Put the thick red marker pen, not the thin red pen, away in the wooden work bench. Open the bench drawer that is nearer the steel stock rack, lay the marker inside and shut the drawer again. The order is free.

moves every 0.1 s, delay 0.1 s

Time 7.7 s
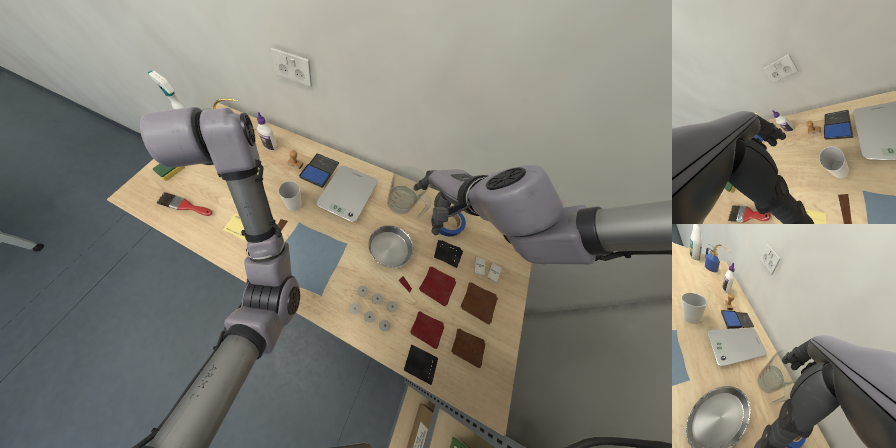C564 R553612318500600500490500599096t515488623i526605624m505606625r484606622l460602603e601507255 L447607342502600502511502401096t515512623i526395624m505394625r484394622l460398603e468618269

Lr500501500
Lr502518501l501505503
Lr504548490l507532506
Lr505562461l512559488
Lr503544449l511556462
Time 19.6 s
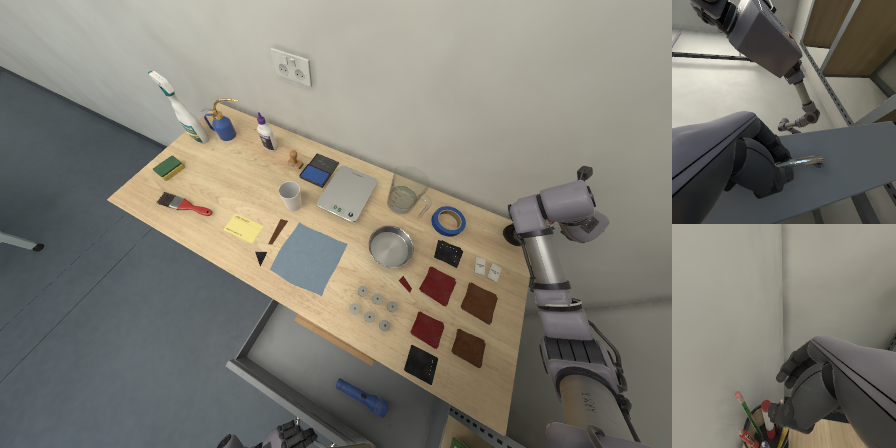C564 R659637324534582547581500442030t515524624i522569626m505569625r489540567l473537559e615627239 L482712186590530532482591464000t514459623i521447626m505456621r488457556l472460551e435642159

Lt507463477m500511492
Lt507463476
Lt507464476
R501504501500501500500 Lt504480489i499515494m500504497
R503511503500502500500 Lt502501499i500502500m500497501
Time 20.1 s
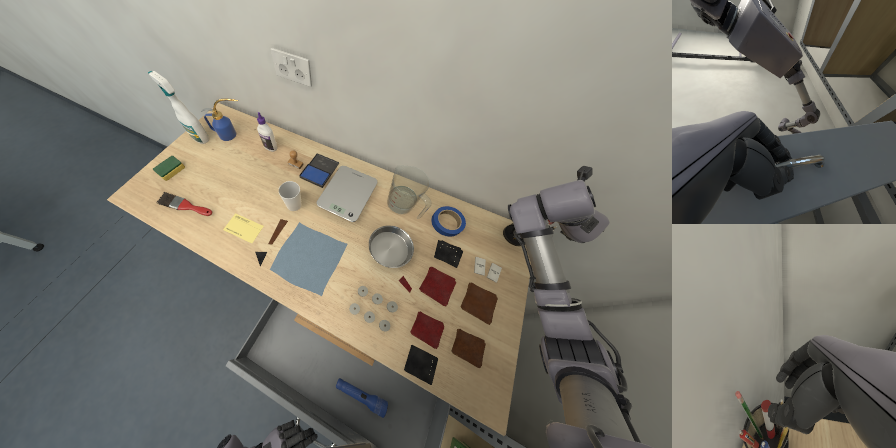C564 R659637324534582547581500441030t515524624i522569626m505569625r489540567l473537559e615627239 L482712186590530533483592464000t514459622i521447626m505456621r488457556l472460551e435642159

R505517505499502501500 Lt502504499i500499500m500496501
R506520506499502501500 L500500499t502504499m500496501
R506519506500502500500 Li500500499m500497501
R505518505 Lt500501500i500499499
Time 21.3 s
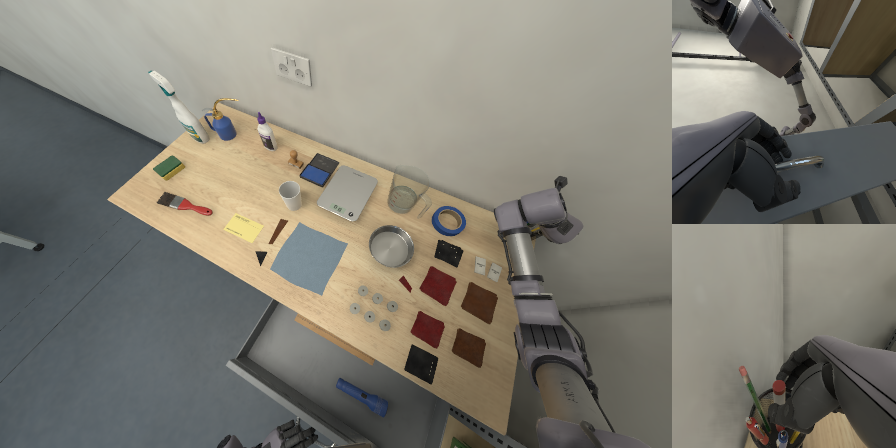C564 R663654329535582545579500438030t515524624i522569626m505569625r489540567l473537559e607631245 L481712186590530532482591464030t515476624i522431626m505432625r489460564l473462558e435642159

Rt500504500i499494500m500495500 Lr500500504l500500501
Ri499493500m500495500
Rt500504500i499493499m500495500 Lr500500503
Rt500504500i499493499m500495500
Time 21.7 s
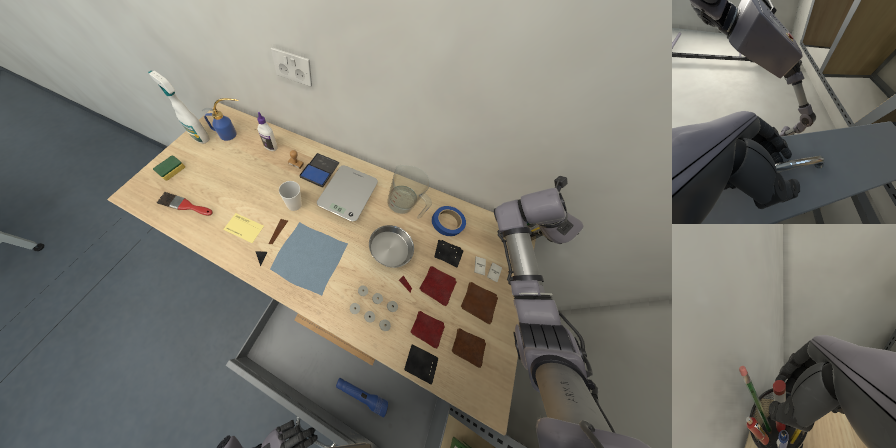C564 R663654329535582545579500438021t515528624i522563626m505564625r489540567l473537559e607631245 L481712186590530533482591464029t515475624i522431625m505432625r489460567l473462559e435642159

Rt500504500i499494500m500495500
Rt500504500m500495500 Lr500499502
Rt500499500i500501500m500495500
Rm500495500 Lr500499501
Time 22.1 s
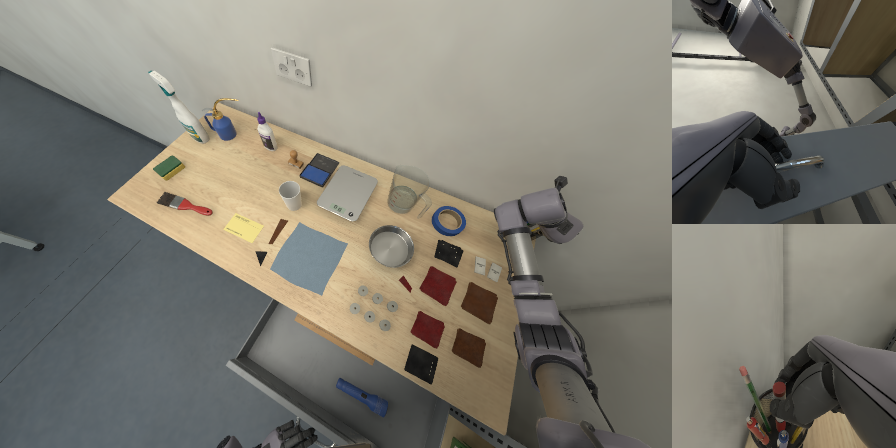C564 R663654329535582545579500438013t515530625i521558626m505559626r489540567l473537559e607631245 L481712186590530533482591464029t515475624i522431625m505432625r489461567l473462560e435642159

Rm500497500
Rt500510498i499494499m500498499r500500499
Rt501516496i499491498m500497497r500500497l500500498
R501498500t501512497i499493498m500497498 L502500502t500501500i500499500m500499500
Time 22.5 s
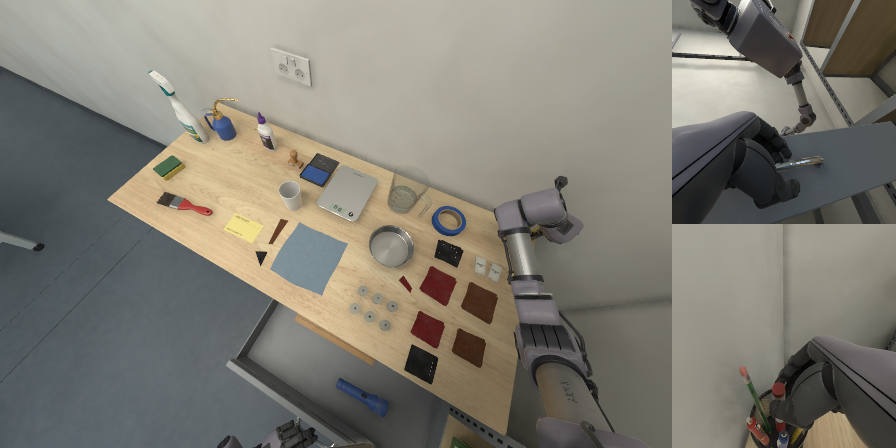C564 R663654329535582545579500438013t515529624i521558625m505556626r489540566l473537559e607631245 L481712186590530533482591464029t515475624i522431625m505432625r489460567l473462560e435642159

R501491500t501512497i499493497m500495497r500500497l500500497 L496499500500501501500r500500501
R501482501t501513496i499491497r500500497 L489498497
R500475501t502514496m500494497r500500497l500500498 L481498493500501501500r500500499
R499471500r500500497l500500498 L477499491
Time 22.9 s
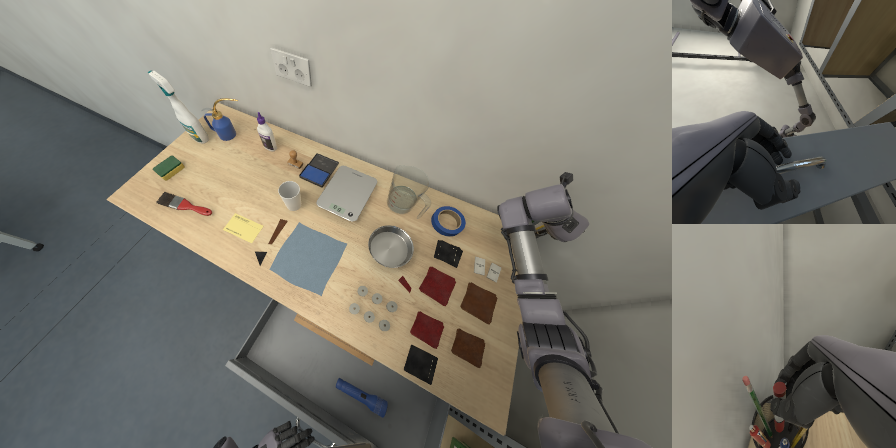C564 R663651329535582545579500438010t515531624i521557625m505556625r489540563l473537556e608630245 L479712185590531532481591464030t515476624i522431625m505431625r489460568l473462560e433641158

R500463500r500500497l500500498 L481500493
R501455500l500501498 L487500496
R501450501m500495498r500501497l500501498 L494500498
R500449500 L497500499
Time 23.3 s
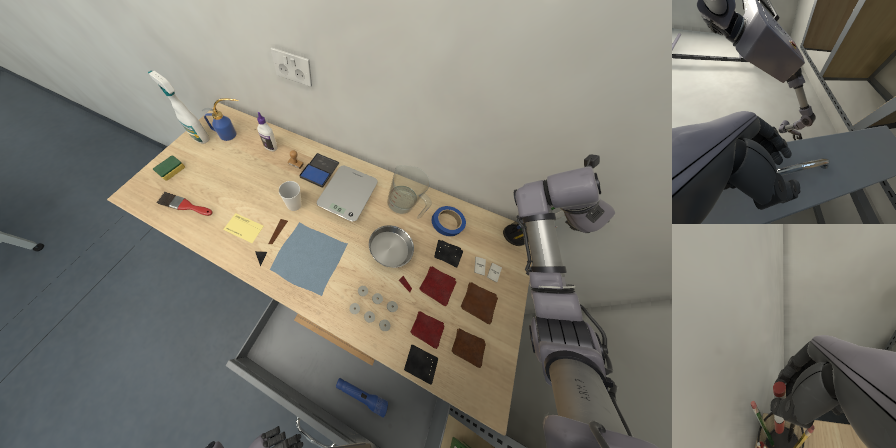C564 R663636329535582545579500439010t515532624i521557626m505556625r489540559l473538554e612626248 L471711182590531532481591464030t515476624i522431625m505431625r489460567l473462560e428641159

R500451500
R500455500r500501499l500501499
R500467500
R500478500i499491497r500502499l500501499
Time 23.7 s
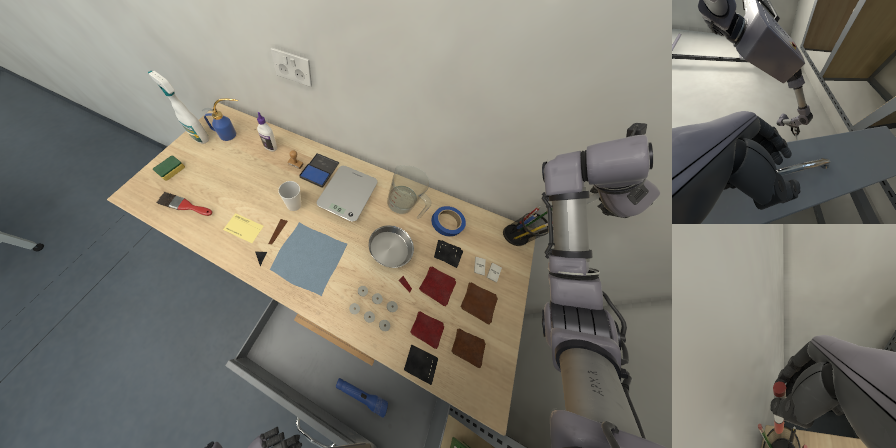C564 R663615329535582545579500439010t515532624i521557626m505556625r488541557l473539552e614619254 L470711182590531532481591464030t515476624i522431625m505431625r489460567l473462560e428641159

R500489500l500501499
hold
hold
R500500500
hold
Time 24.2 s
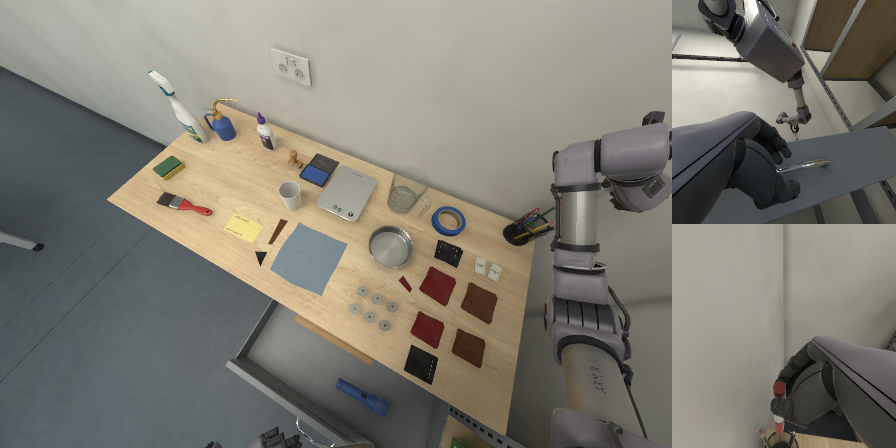C564 R663609329535582545579500438010t515532624i521557626m505556625r488543556l472540551e614616257 L471711182590531532481591464030t515476624i522431625m505431625r489460567l473462560e428641159

B499504500
B496511500
B493521500
B491530500
B488538500
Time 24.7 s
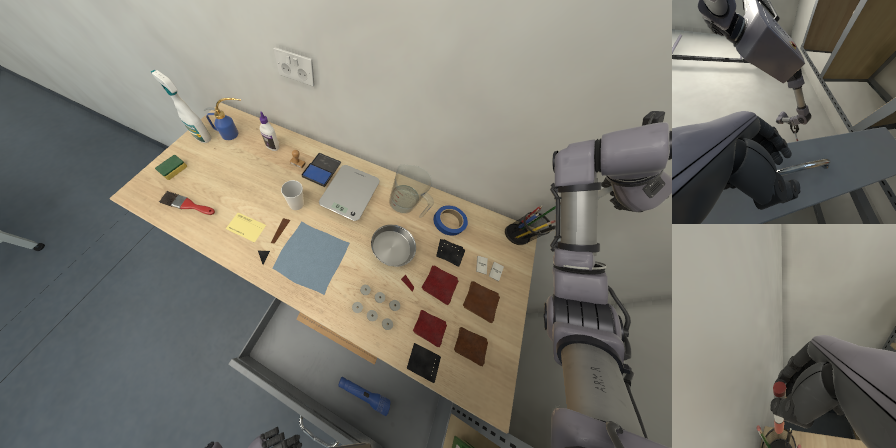C564 R663609329535582545579500438010t515532624i521557626m505556625r488543556l472540551e614616257 L471711182590531532481591464030t515476624i522431625m505431625r489460567l473462560e428641159

B486545500
B483552499
B482558499
L499500500 B480563500
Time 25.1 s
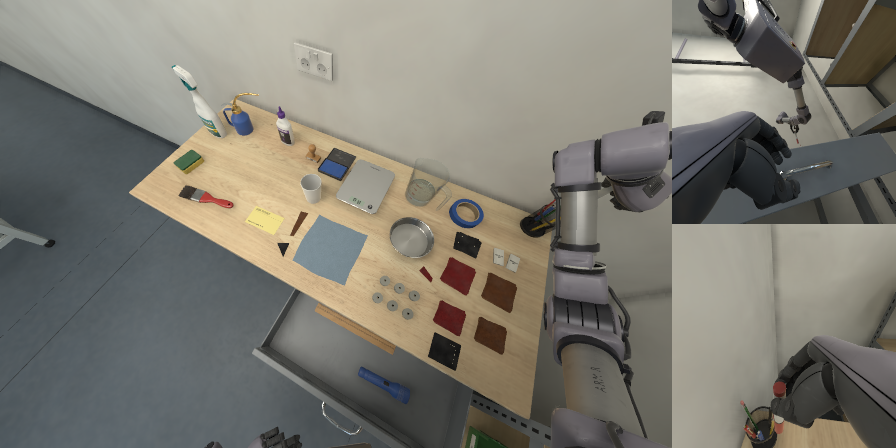C564 R663609329535582545579500438010t515532624i521557626m505556625r488543556l472540551e614616257 L471711182590531532481591464030t515476624i522431625m505431625r489460567l473462560e428641159

B479566500
B478568500
Ri499490496m500496498 B478569499
B479568500
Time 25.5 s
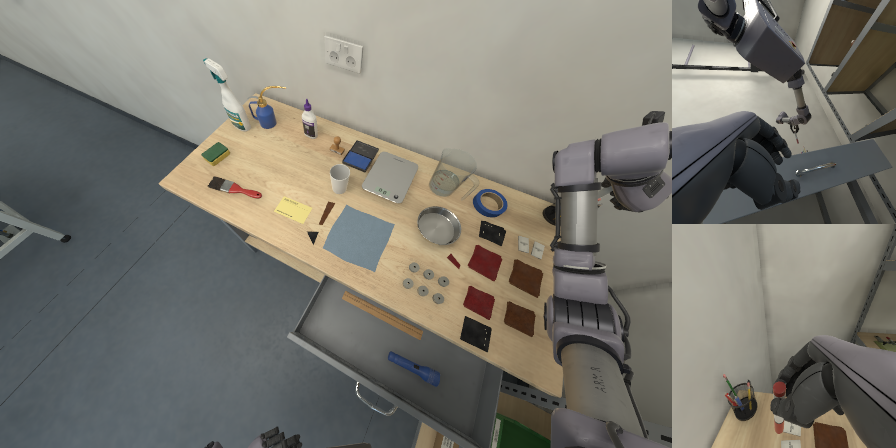C564 R663609329535582545579500438010t515532624i521557626m505556625r488543556l472540551e614616257 L471711182590531532481591464030t515476624i522431625m505431625r489460567l473462560e428641159

B479567500
B480564500
B481561499
B482556499
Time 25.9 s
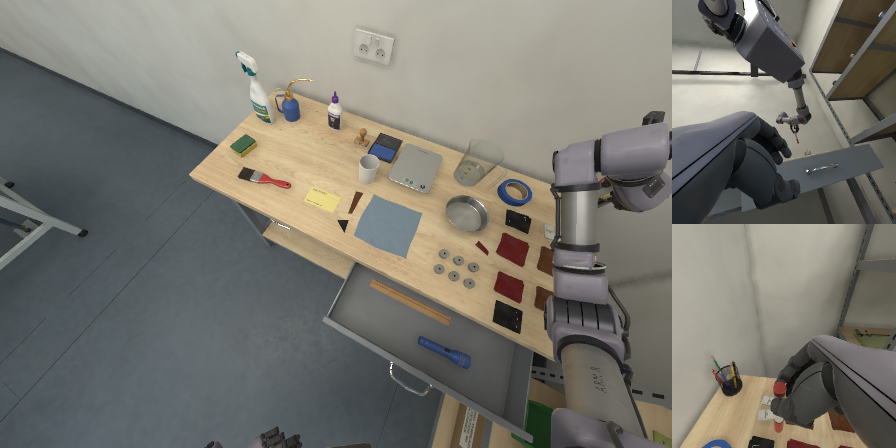C564 R663609329535582545579500438010t515532624i521557626m505556625r488543556l472540551e614616257 L471711182590531532481591464030t515476624i522431625m505431625r489460567l473462560e428641159

B484550500
B486542500
B489533500
B492525500
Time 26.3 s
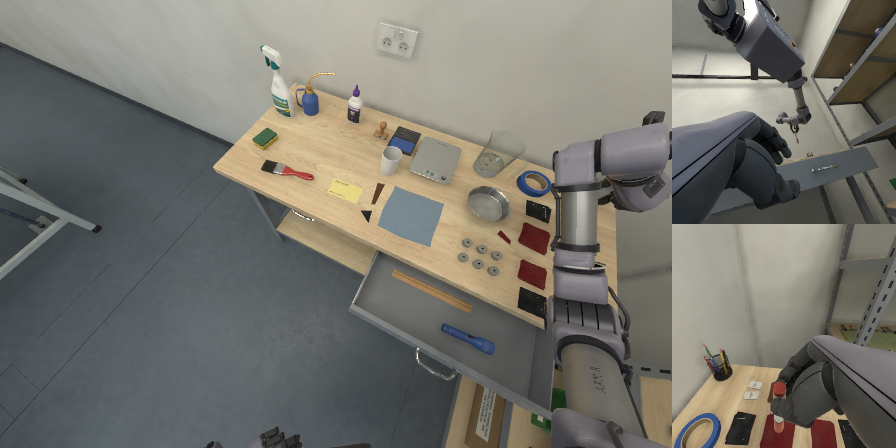C564 R663609329535582545579500438010t515532624i521557626m505556625r488543556l472540551e615616257 L470711182589532532481591464030t515476624i522431625m505431625r489460567l473462560e428641159

B495517500
B498509500
hold
hold
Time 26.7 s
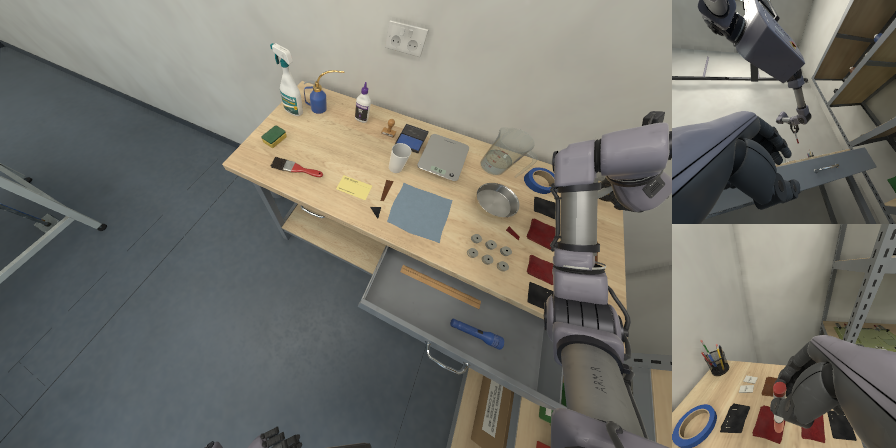C564 R663609329535582545579500438010t515532624i521557626m505556625r488543556l472540551e615616257 L470711182589532532481591464030t515476624i522431625m505431625r489460567l473462560e428641159

hold
hold
hold
hold
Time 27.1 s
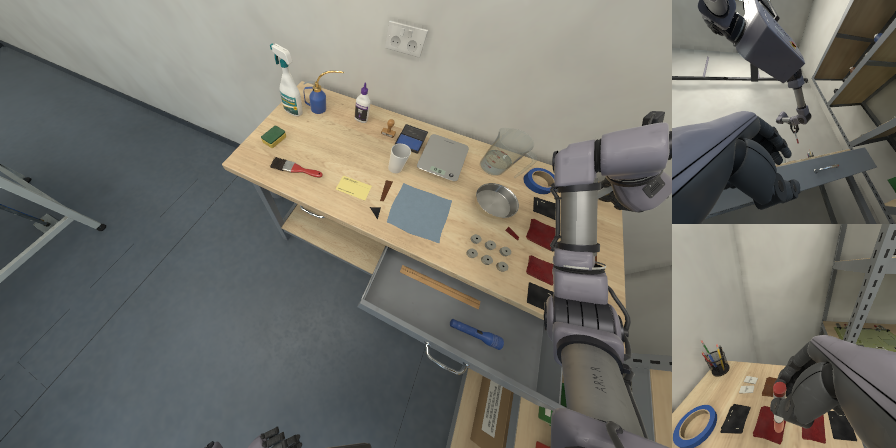C564 R663609329535582545579500438010t515532624i521557626m505556625r488543556l472540551e614616257 L471711182590531532481591464030t515476624i522431625m505431625r489460567l473462560e428641159

R493506499497498500500
R486513497494495499500
R477521497491492498500
R471525497489489498500
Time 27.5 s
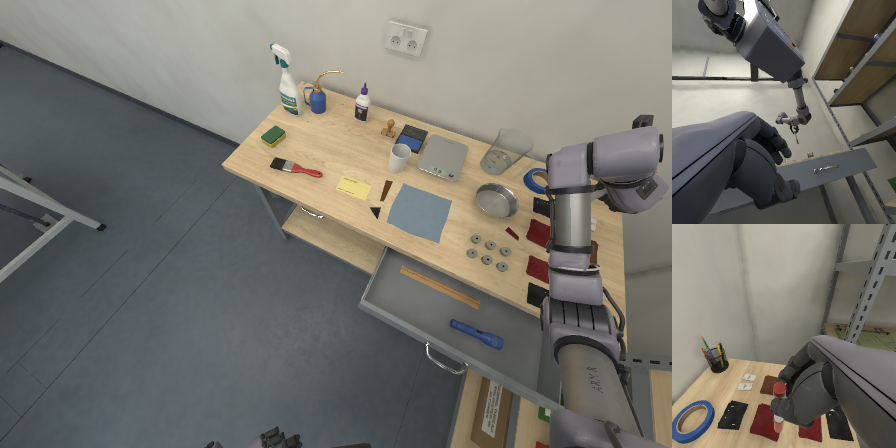C564 R661611329534583543580498440010t515532624i521557626m505556625r488543556l472540551e613618256 L471711182590531532481591464030t515476624i522431625m505431625r489460567l473462560e428641159

R467528495488487498500
R467530492487486498500
R467530488487487498500
R467529486487487498500t503514496i499490496m500497499
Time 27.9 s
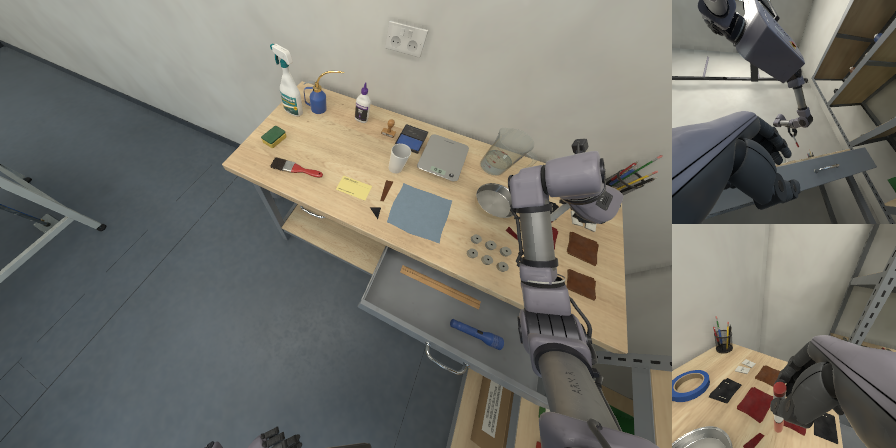C564 R647623326530589533590485458010t515532624i521557626m505556625r488543556l472540551e607628251 L471711182590531532481591464030t515476624i522431625m505431625r489460567l473462560e428641159

R468529483486487498500
R467530480485487498500
R466529477486488499500
R467528475486488500500t503516495i499489496m500496498
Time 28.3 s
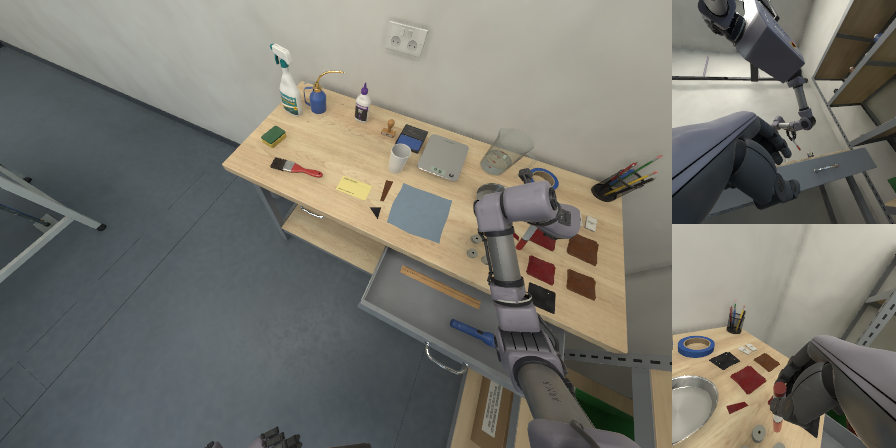C564 R633636318528594520595476480010t515531624i521557625m505556625r488543556l472540551e598638243 L471711182590531532481591464030t515476624i522431625m505431625r489460567l473462560e428641159

R466528472485488501500t502514496m500497499
R465528471485488502500t502516495m500496498
R465527471485489504500t502518494i499487495m500495498
R465526470485489505500t503520493m500494497
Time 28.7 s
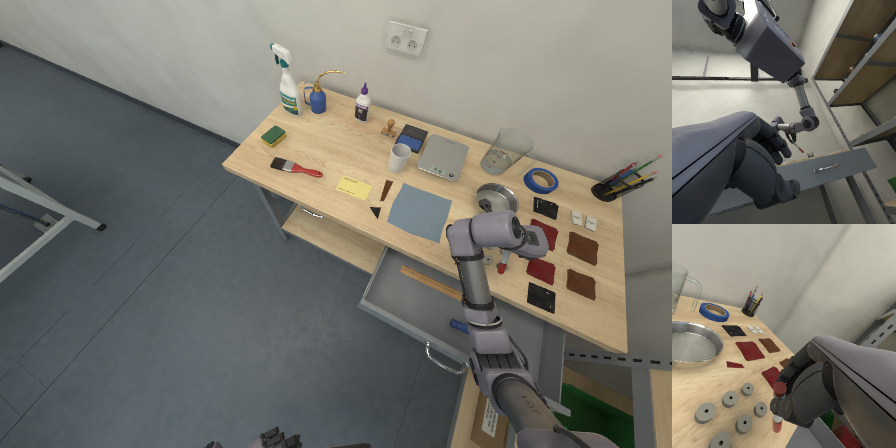C564 R619647306525597505597474502010t515532624i521557625m505556625r488543556l472540551e586647232 L471711182590531532481591464030t515476624i522431625m505431625r489460567l473462560e428641159

R466526471485490506500t503517495i499488495m500496498
R467528472485491508500t502514496i499489496
R469529474485491508500t502513496m500497499
R470530476485491508500
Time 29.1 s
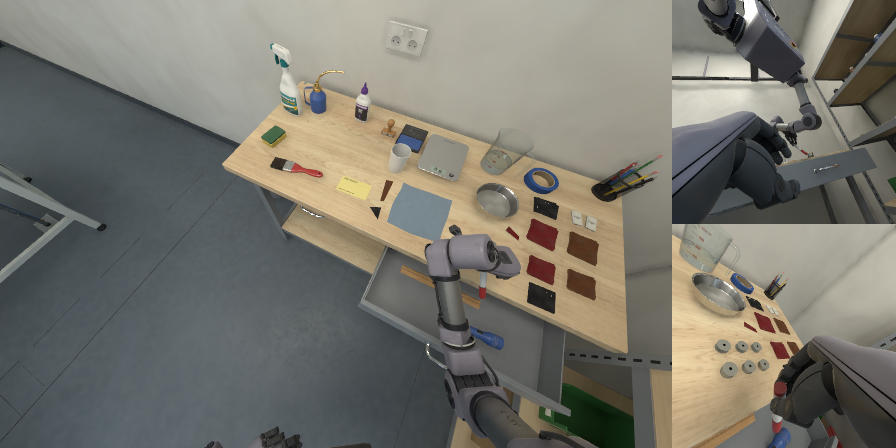C564 R604659293518598488597485520010t515532624i521557625m505556625r488543556l472540551e573653222 L471711182590531532481591464030t515476624i522431625m505431625r489460567l473462560e428641159

R472532481486490508500t502514496
R474535486487489508500
R477538490488487507500
R479541492489486505500
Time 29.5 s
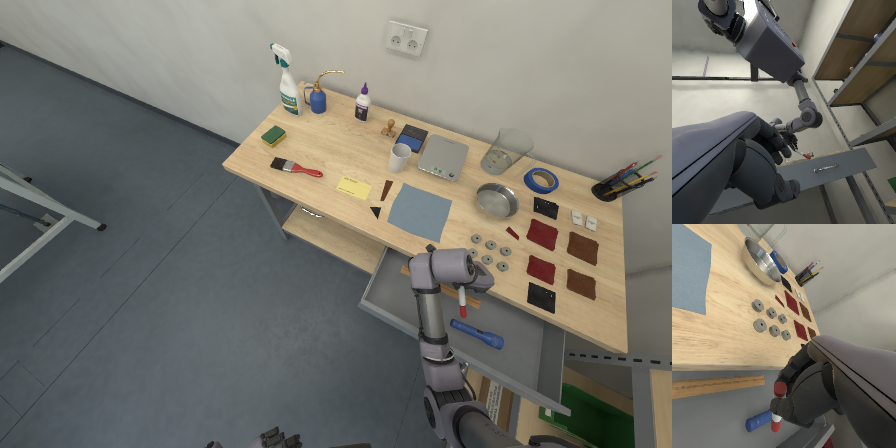C564 R593670285511595472594499534010t515532624i521557626m505556625r488543556l472540551e560654214 L471711182590531532481591464030t515476624i522431625m505431625r489460567l473462560e428641159

R481544492490485505500t502515496
R482546491490484505500t502517495i499487495m500495498
R484546490491485504500t503518494
R486542491493487503500t503519493i499486494m500494497
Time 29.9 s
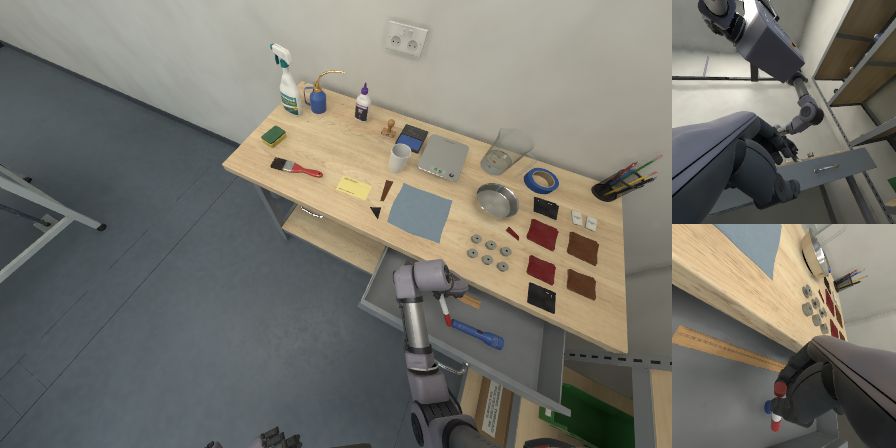C564 R584690280511590457583515554010t515532624i521557626m505556625r488543556l472540551e553654207 L471711182590531532481591464030t515476624i522431625m505431625r489460567l473462560e428641159

R491536494496492502500
R496530497
R499524501500500501500
R499521502
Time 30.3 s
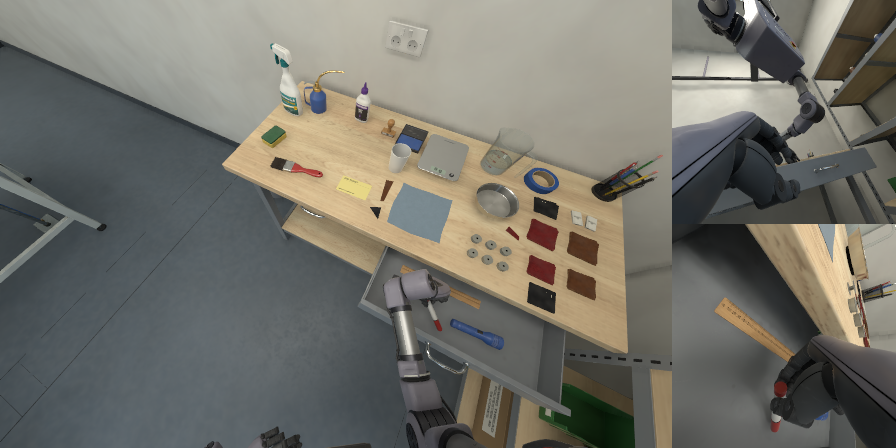C564 R580706277515587452575522563009t515532624i521557625m505556625r488543556l472540551e550654204 L471711182590531532481591464030t515476624i522431625m505431625r489460567l473462560e428641159

R498520503t502513496i499489496m500497499
R498520502
R499518502m500498500
R499515502t500510497i499491497m500499500
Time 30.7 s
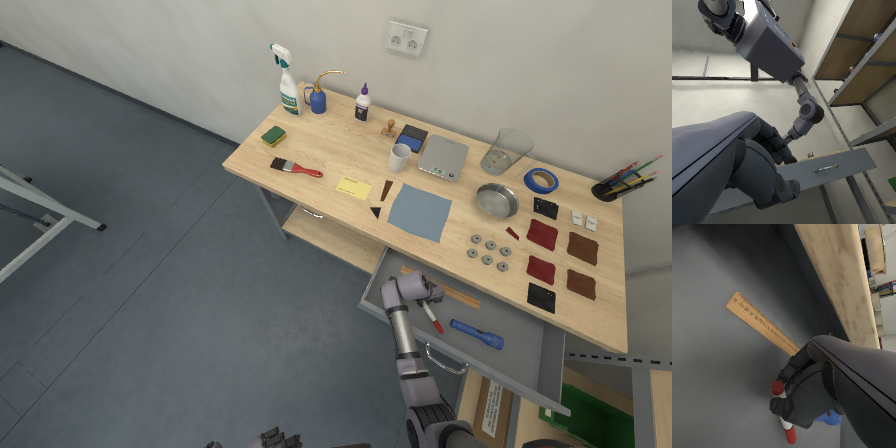C564 R579714278514586452575523562010t516532624i521558626m505556625r488543556l472540551e550654206 L471711182590531532481591464030t515476624i522431625m505431625r489460567l473462560e428641159

R499509501t500503499i500497499
Rt499500500i500500499m500500499
Rt500499500i500501500m500501500
hold
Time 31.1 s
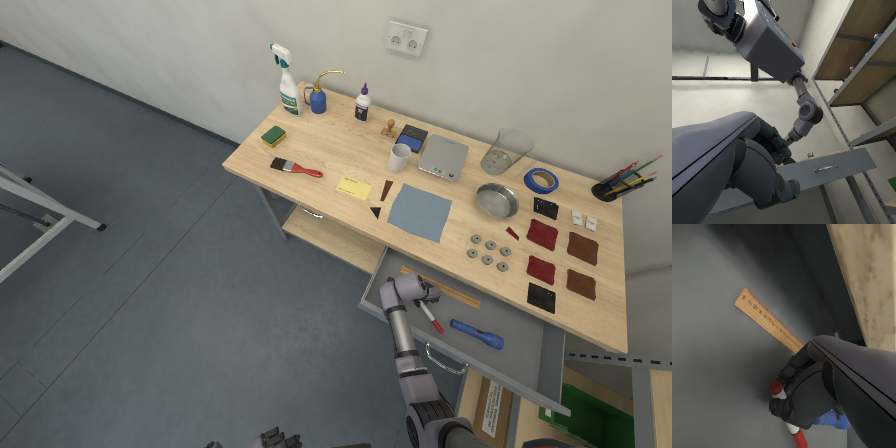C564 R579719279514587452575522562012t516530624i521559626m505556625r488543556l472540551e551654207 L471711182590531532481591464030t515476624i522431625m505431625r489460567l473462560e428641159

Ri500501500m500501500
Rt500498500i500502500m500503500
Rt499495500i501507499m500509500r500499503l500499502
Rr500498506l501498505
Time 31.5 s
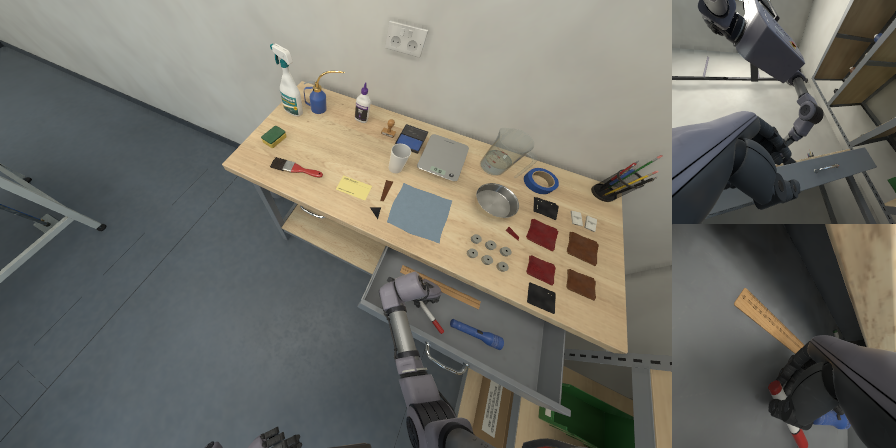C564 R579719279514587452575522562015t517529624i522560626m505558625r488543556l472540551e551654207 L471711182590531532481591464030t515476624i522431625m505431625r489460567l473462560e428641159

Rt499498500i500504500r500497507l501498506
R500498500i500502500r500498506l500499505
R500489500t499497500i500504500m500504500r500499504l500500504
R500478500t500498500m500504500r500500503
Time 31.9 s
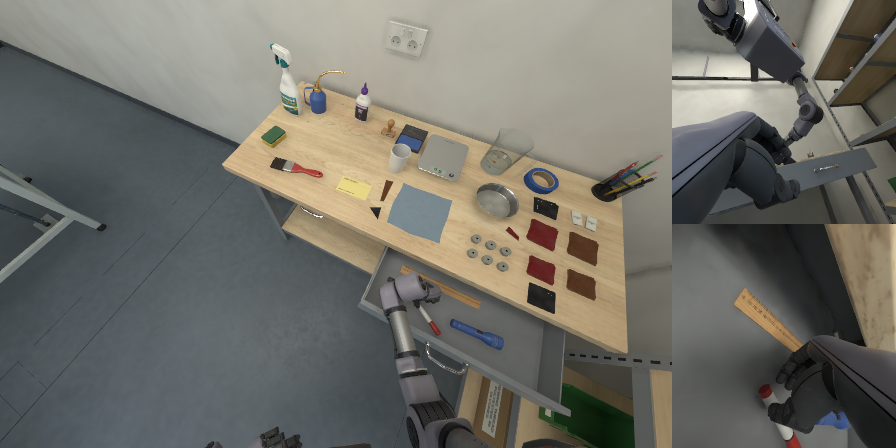C564 R579718279514587452575522562026t515525624i522567625m505566625r489540563l473538557e551654207 L471711182590531532481591464030t515476624i522431625m505431625r489460567l473462560e428641159

R500464500
R500452500
R500450501
R500451501
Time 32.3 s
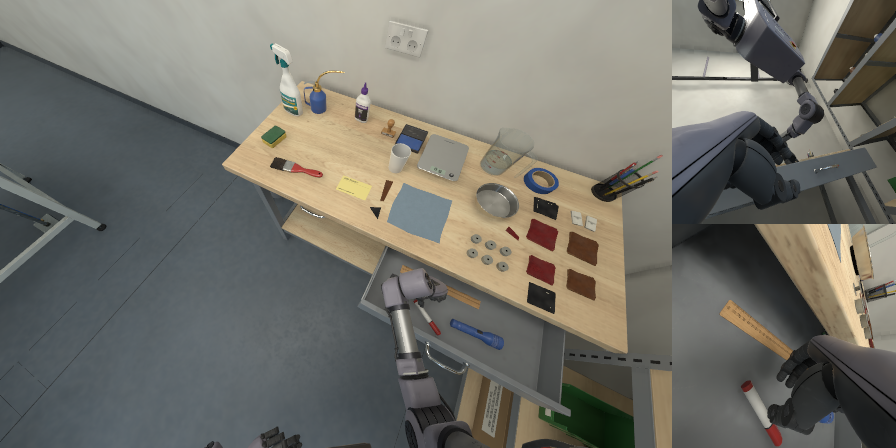C564 R579704279514587453575522562032t515523624i523570625m505570625r489540566l473538559e549654205 L471711182590531532481591464030t515476624i522431625m505431625r489460567l473462560e428641159

R500462501
R500474500
R500488499
hold
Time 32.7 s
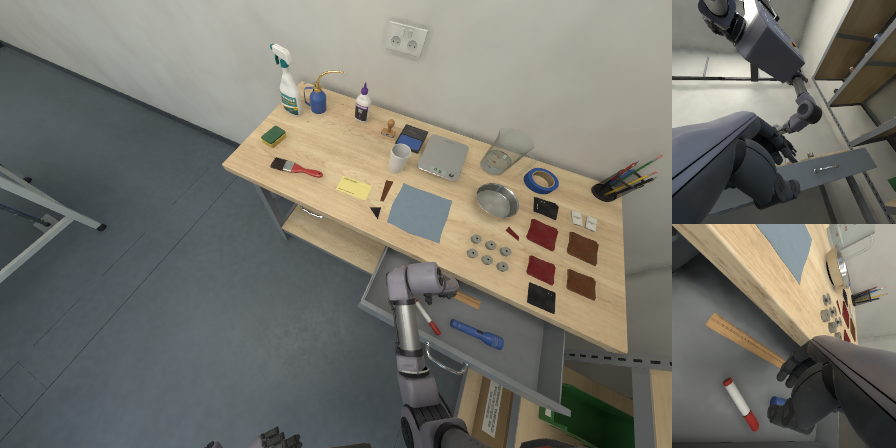C564 R579688279514587453575522563032t515523624i523570625m505570625r489540566l473538559e547654207 L471711182590531532481591464030t515476624i522431625m505431625r489460567l473462560e428641159

R500500500
hold
hold
hold
R505503493502501497500t500504500i500497500m500497500
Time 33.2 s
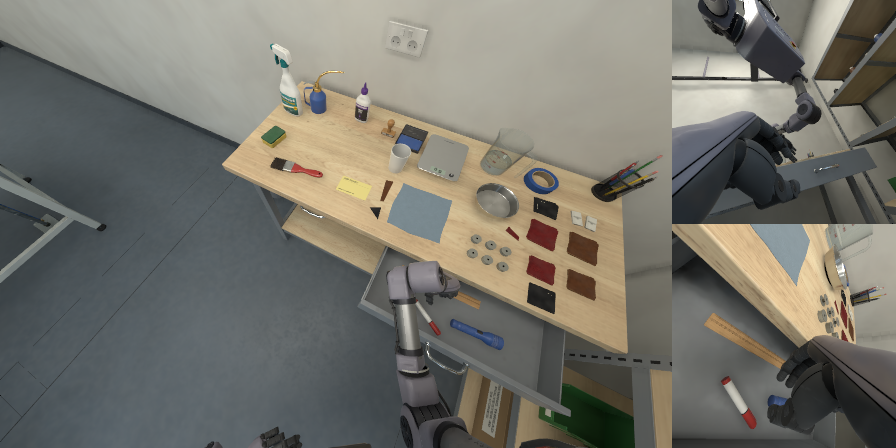C564 R579687279514587452575522562032t515523624i523570625m505570625r489540566l473538559e547654207 L471711182590531532481591464030t515476624i522431625m505431625r489460567l473462560e428641159

R510506484504503494500t500506500i500496500m500496500
R515508473507505491500i500496500m500496500
R519507468510506488500t500505500i500495500m500496500
R521504466512505486500t500501500i500498500m500498500
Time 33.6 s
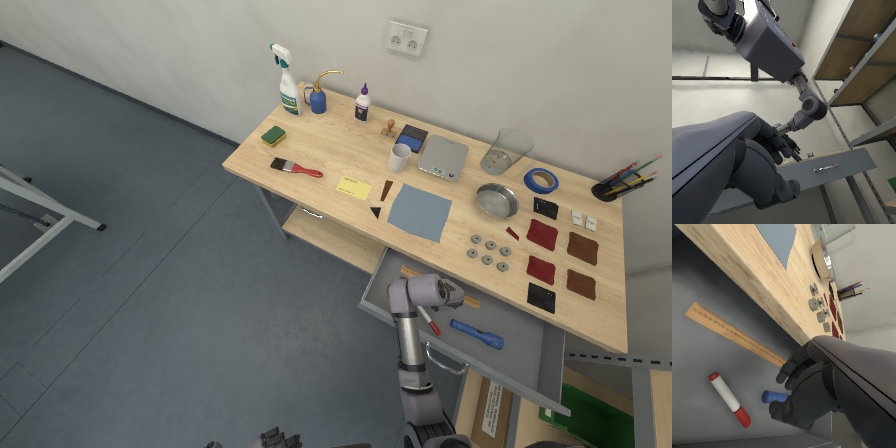C564 R584689271520589458580510560023t515529624i522566625m505566625r489540566l473538559e548653199 L471711182590531532481591464030t515476624i522431625m505431625r489460567l473462560e428641159

R521499467513504486500t500505499i500498500m500498500
R519494469514502486500t499500500
R517490472514500486500t500501500i500499500
R514487475514499487500t501508498i500495499m500496499r500500498l500500499
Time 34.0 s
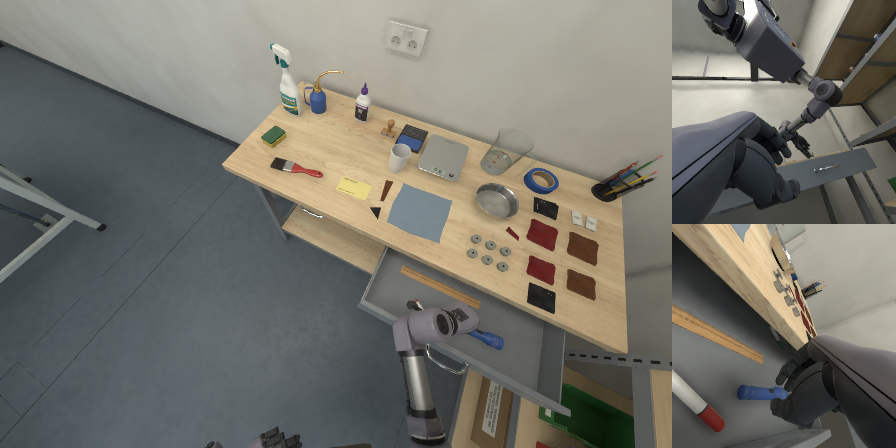C564 R592688259536589474582483555017t515531624i522564625m505564625r489540566l473538559e550647179 L471711182590531532481591464030t515476624i522431625m505431625r489460567l473462560e428641159

R512485475514498486500t500501500i500499500m500500501r500500501l500499500
R507485473514497486500t500506498i500497499m500497499r500500499l500500499
R502488472513496486500t499496501i500501500m500501500r500500501l500500501
R498491470511495485500
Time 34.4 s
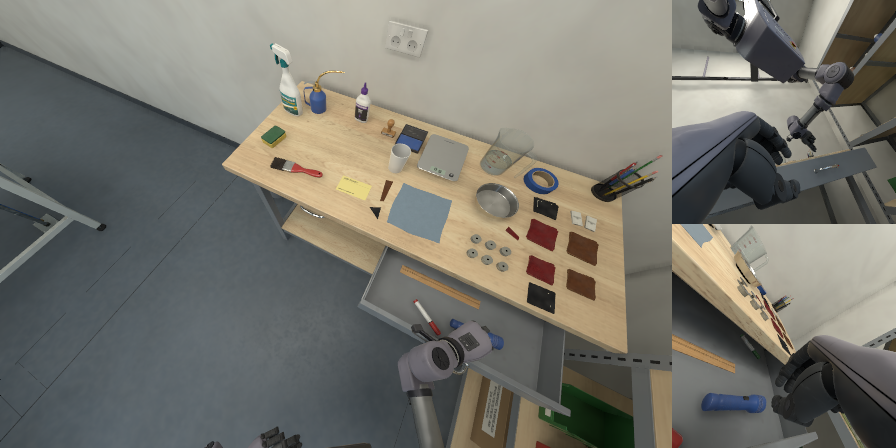C564 R597682249554584493574457552010t515536623i522561625m505562625r489540565l473538559e551637162 L471711182590531532481591464030t515476624i522431625m505431625r489460567l473462560e428641159

R495496469509494484500i500502501m500501501
R490503469508493483500
R486509469508492483500
R482515472508490485500
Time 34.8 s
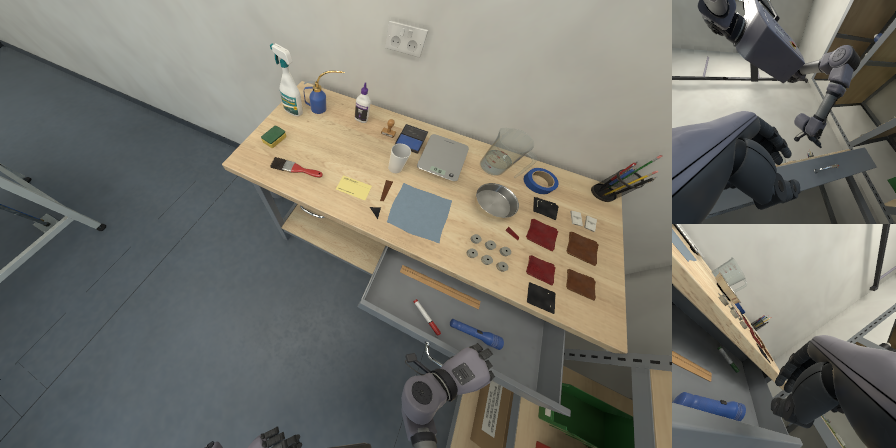C564 R595680237572569509556434550016t515532624i522563625m505563625r489540566l473538560e551626149 L471711182590531532481591464030t515476624i522431625m505431625r489460567l473462560e428641159

R478520476507488488500
R473525482508486491500
R468529487508484493500
R465532494508483497500
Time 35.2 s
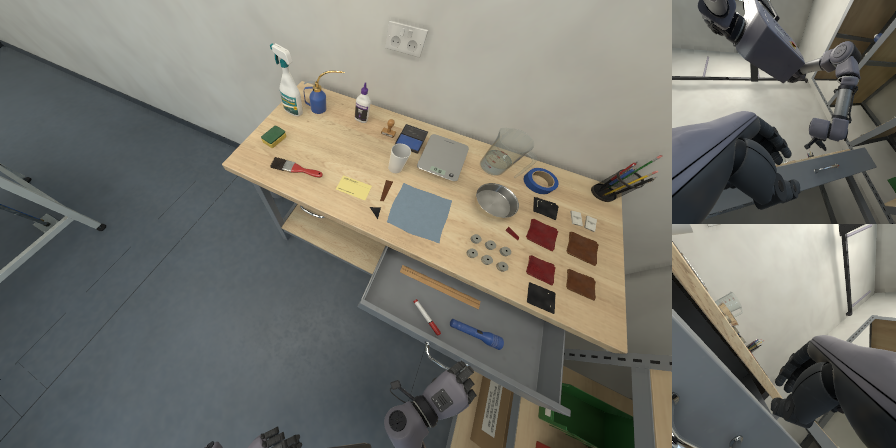C564 R584688228579554530535421550016t515532624i522563625m505562625r489540566l473538560e551623146 L471711182590531532481591464030t515476624i522431625m505431625r489460567l473462560e428641159

R465533500508483501500
R464535507507483505500
R464536512506483507500
R464536517505484509500
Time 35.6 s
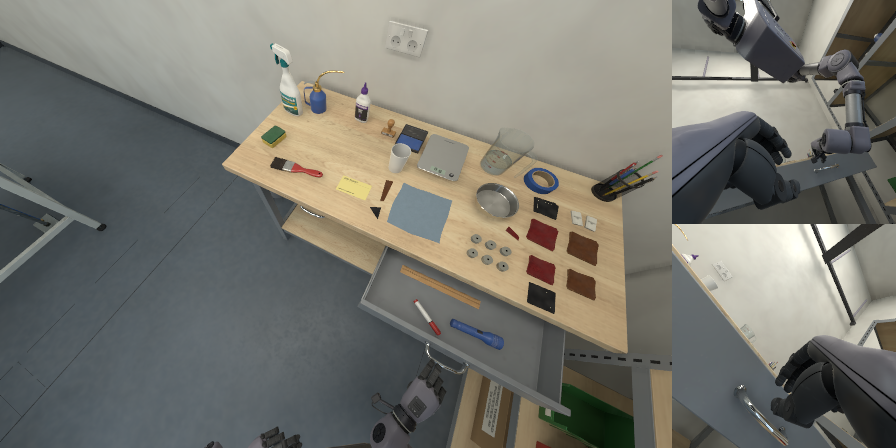C564 R569702230567551554524416549016t515532624i522563625m505562625r489540566l473538560e551630152 L471711182589531532481591464030t515476624i522431625m505431625r489460567l473462560e428641159

R464535521504484511500
R468533525503485512500
R475530527502486510500
R491520529501491507500
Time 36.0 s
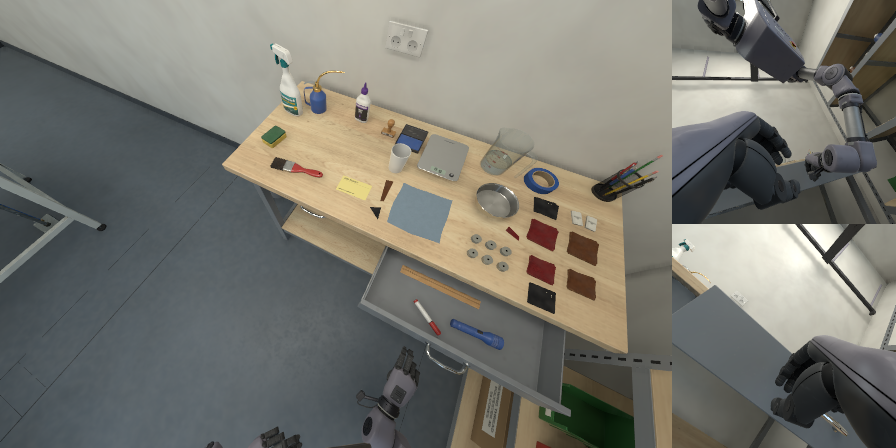C564 R554717239545555570526417549016t515532624i522563625m505562625r489540566l473538560e550639164 L471711182589531532481591464030t515476624i522431625m505431625r489460567l473462560e428641159

R506508529
R512502526499499501500
R512500524
R515499528
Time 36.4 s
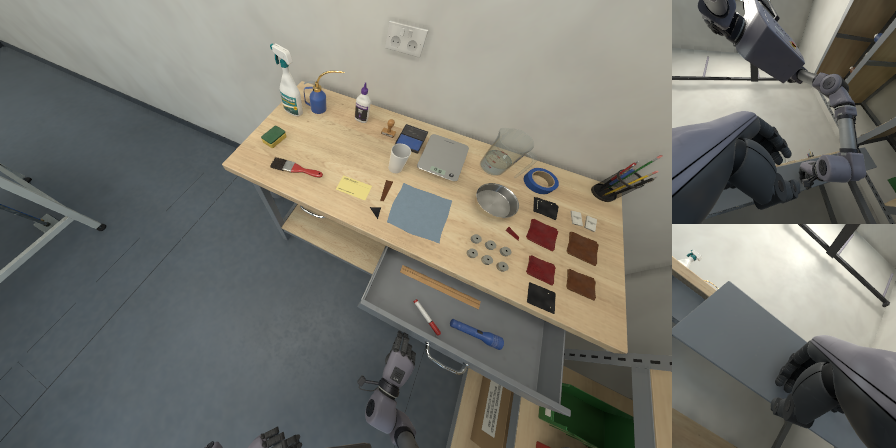C564 R555720250539557572526418551015t515532624i522563625m505562625r489540566l473538560e553644171 L471711182590531532481591464030t515476624i522431625m505431625r489460567l473462560e428641159

R520500538
R525500549m500504501
R528499554
R528499553m500505502
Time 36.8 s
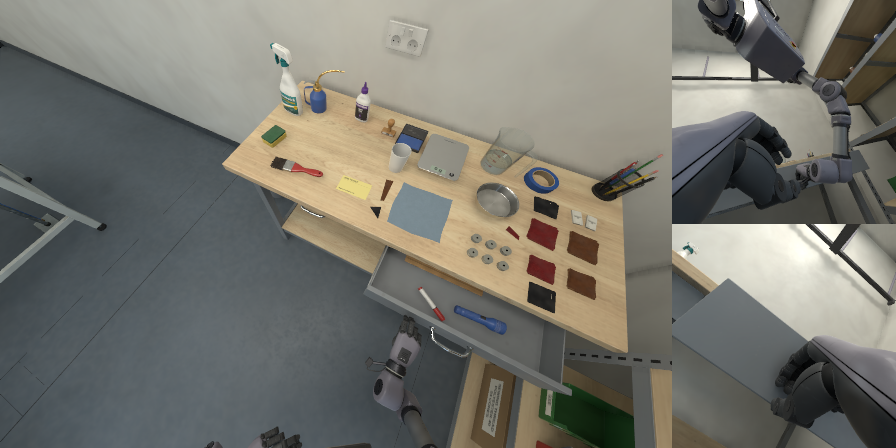C564 R561720262539557572526418551013t515532624i522561625m505559624r489540566l473538560e558646177 L470711182589532532481591464030t515476624i522431625m505431625r489460567l473462560e428641159

R526499550
R526499550i500502500m500506502
R526499551m500506502
R527499552i500502500m500507502
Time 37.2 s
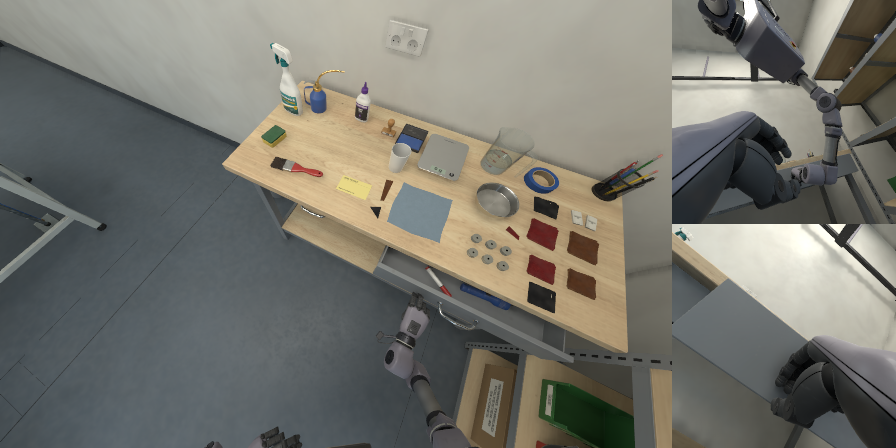C564 R573720284539557572526418551014t515532624i522562625m505560624r489540566l473538560e564651188 L470711182589532532481591464030t515476624i522431625m505431625r489460567l473462560e428641159

R525499549i500502501m500507503
R521499540
R515499530i500500501m500507502
R511499520
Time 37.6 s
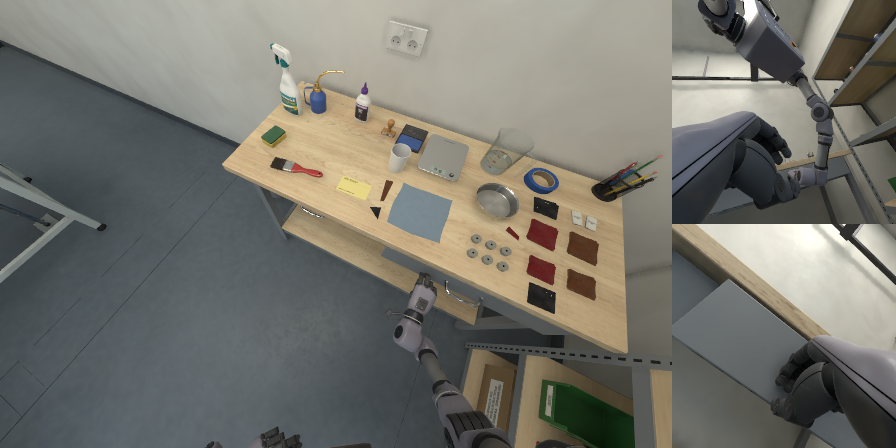C564 R582720302539557572526418551016t515532624i522563626m505563626r489540566l473538560e570653202 L471711182589531532481591464030t515476624i522431625m505431625r489460567l473462560e428641159

R508499515m500505501
R507499513i500499499
R507499514
R507499514
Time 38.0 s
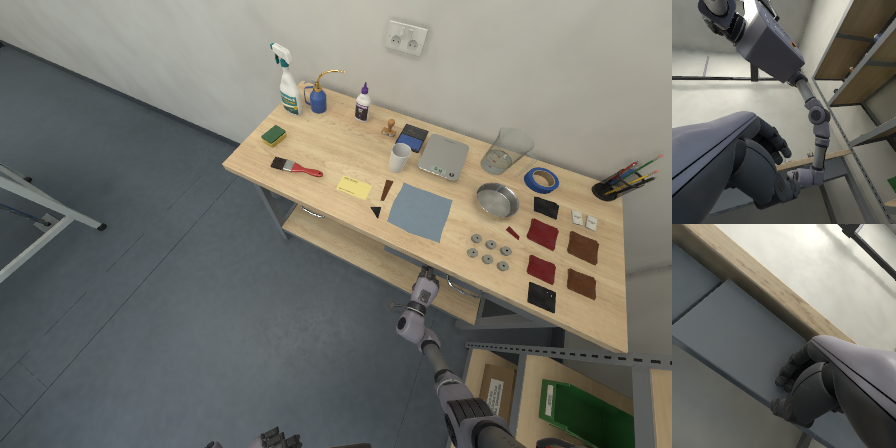C564 R585720307539557572526418551016t515532624i522562626m505563626r489540566l473538560e572653208 L470711182589532532481591464030t515476624i522431625m505431625r489460567l473462560e428641159

R506499511m500505501
R500499500
R492500484t500497500i500503500m500503500
R483499468t500494500i501506500m500502499
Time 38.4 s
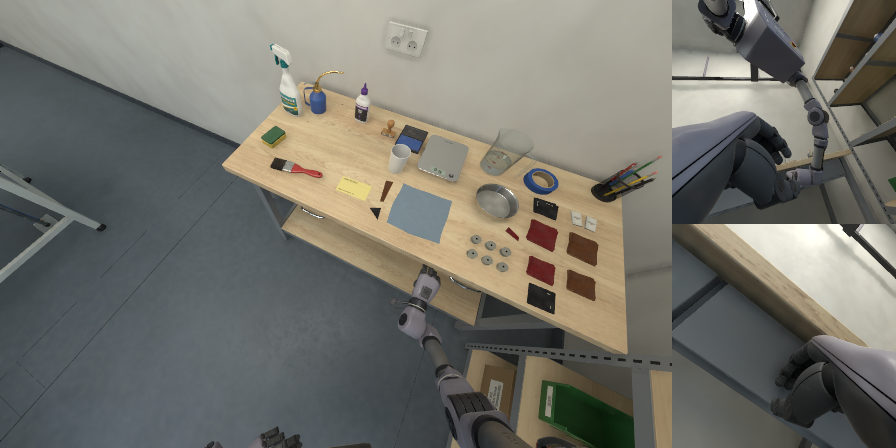C564 R586720309539557572526418551018t515532624i522562625m505567626r489540566l473538560e572653210 L471711183590531532481591464030t515476624i522431625m505431625r489460567l473462560e428641159

R479496460t500491500i501509500m500504499
R479491460t500489500i501511500m500507499
R481488463t500488500i501511500m500509499
R486490472i501508500m500508500
